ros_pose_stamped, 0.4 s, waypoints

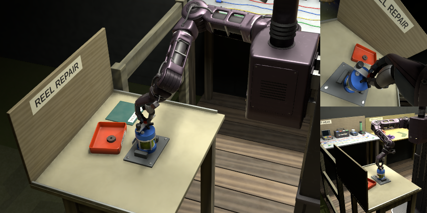R 473 -10 131, -1 1 -100, 99 -16 -2, 10, tips 13 28 104, 20 50 105, 5 51 105, -8 34 53, -18 33 48. Base. Camera -99 1067 1075, 35 -73 -59, -92 -39 -6
pose: {position: {x: 0.4732, y: -0.0098, z: 0.1306}, orientation: {x: -0.761, y: -0.649, z: 0.002, w: 0.009}}
gripper: {position: 0.0098}
thumb: {thumb_x: 0.0129, thumb_y: 0.0281, thumb_z: 0.1041}
index: {index_x: 0.0201, index_y: 0.0496, index_z: 0.1051}
middle: {middle_x: 0.0050, middle_y: 0.0514, middle_z: 0.1055}
ring: {ring_x: -0.0081, ring_y: 0.0337, ring_z: 0.0530}
little: {little_x: -0.0178, little_y: 0.0329, little_z: 0.0480}
base: {forward: 0.0000, left: 0.0000, turn_left: 0.000}

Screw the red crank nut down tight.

pose: {position: {x: 0.4737, y: -0.0089, z: 0.1320}, orientation: {x: -0.957, y: -0.289, z: 0.003, w: 0.000}}
gripper: {position: 0.0000}
thumb: {thumb_x: 0.0139, thumb_y: 0.0424, thumb_z: 0.0991}
index: {index_x: 0.0182, index_y: 0.0421, index_z: 0.1022}
middle: {middle_x: 0.0046, middle_y: 0.0418, middle_z: 0.1014}
ring: {ring_x: -0.0081, ring_y: 0.0336, ring_z: 0.0500}
little: {little_x: -0.0170, little_y: 0.0329, little_z: 0.0453}
base: {forward: 0.0001, left: -0.0001, turn_left: 0.000}
